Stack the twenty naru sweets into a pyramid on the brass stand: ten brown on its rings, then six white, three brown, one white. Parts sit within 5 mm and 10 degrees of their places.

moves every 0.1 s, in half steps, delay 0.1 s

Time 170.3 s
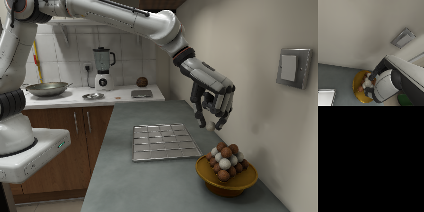C515 R541551387499600501592501461012t521543677i522589679m509563591r486560581l469559574e409467415

R533494447
R522496467498502498500
R512498482
R505500493
R500498498
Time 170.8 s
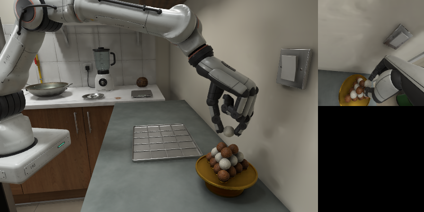C515 R547551378499600500591501460012t521543677i522589679m509563591r486560581l469559574e415472412

hold
hold
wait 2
R498498502
hold
hold
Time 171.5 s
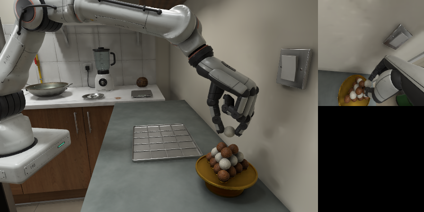C515 R547550378500600500591500460012t521543677i522589679m509563591r486560581l469559574e415472412

hold
R496510499
R494522499
R494530499
R496526499
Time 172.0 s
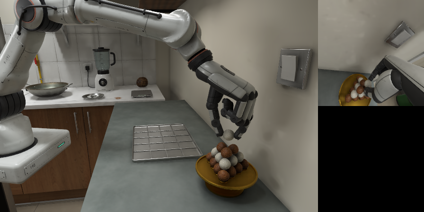C515 R547555378500600500591500459012t521543677i522589679m509563591r486560581l469559574e415472412

R498516498t502508499
R498510500t501506499i501494499
R498504500t500502500i500498500
R496502501t499500500i500501500
Rt500499500
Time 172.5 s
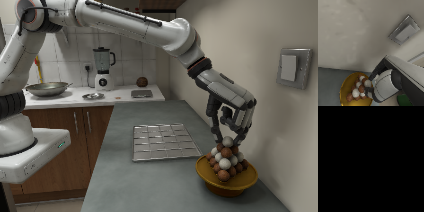C515 R547558378500600500591500460013t521542677i522590679m509563591r486560581l469559574e416472412

Rt500498499i500502499
Rt500497499i500502499
Rt500495500i499506500m500500502r500499502l500499502
Rt500497500i499504500m500500503l501497504
R498492500t500497500i500504500m500496507r500496505l500499503
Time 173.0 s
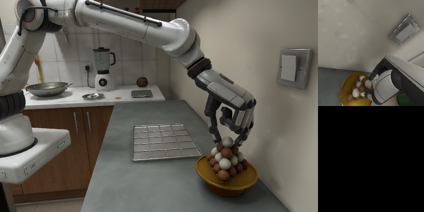C515 R547558378500600500591500459020t521538677i521596678m510563593r486559583l469557576e416472412

R498478500i500501500m500497507r500496505l500499502
R492460497m499498506r500497505l500500502
R474446489r500500503l501500502
R453442478t500496500i500504499m500500503r500500503l501500502
R431446469t500492500i500507499m500501503r500501502l500500502
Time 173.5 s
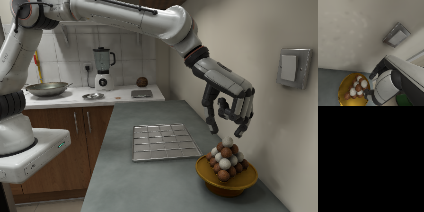C515 R542548376500600500591500459022t521535677i521598678m509559602r486555590l470557580e410468412

R416454463i500506500r500501502l500500502
R410464462m500501502r500501502l500500502
R421478464m500501502l500500502
R438490472m500501502r499501502
R457498482m500501501l501499501
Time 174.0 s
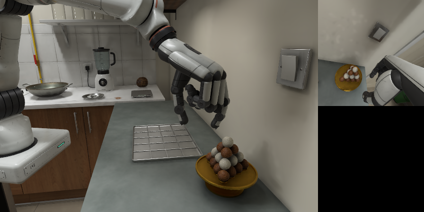C515 R521540367501600500591499459033t521528676i521605678m509561605r486557593l469556583e393459413

R472502490l501499501
R483504492l501499501
hold
hold
hold
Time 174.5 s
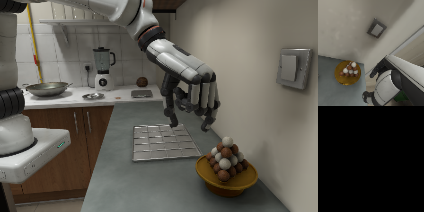C515 R518541365500600500591500459033t521528676i521605678m509561605r486557594l470555584e391458413

hold
hold
hold
hold
hold
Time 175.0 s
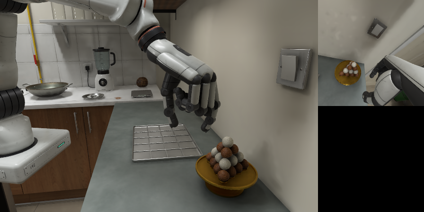C515 R518541365500600500591500459033t521528676i521605678m509561605r486557594l470555584e391458413

hold
hold
hold
hold
hold
